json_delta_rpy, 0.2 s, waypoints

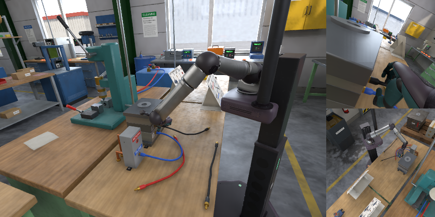R 425 354 106, 34 -15 -93, 29 -92 26, 19, tips 17 23 106, 17 71 107, 6 43 74, -10 41 66, -22 40 59. Base. Camera -277 968 664, 67 -61 -42, -69 -72 -6

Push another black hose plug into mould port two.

{"arm": {"position": {"x": -2.1, "y": 0.1, "z": 5.2}, "rotation": {"roll": -0.1, "pitch": 0.0, "yaw": -0.5}, "thumb": {"thumb_x": 0.0, "thumb_y": 0.2, "thumb_z": 0.0}, "index": {"index_x": -0.1, "index_y": -0.3, "index_z": 0.0}, "middle": {"middle_x": 0.0, "middle_y": 0.1, "middle_z": -0.3}, "ring": {"ring_x": 0.0, "ring_y": 0.0, "ring_z": 0.1}, "little": {"little_x": 0.1, "little_y": 0.0, "little_z": 0.3}}, "base": {"forward": 0.2, "left": 0.2, "turn_left": 0.0}}
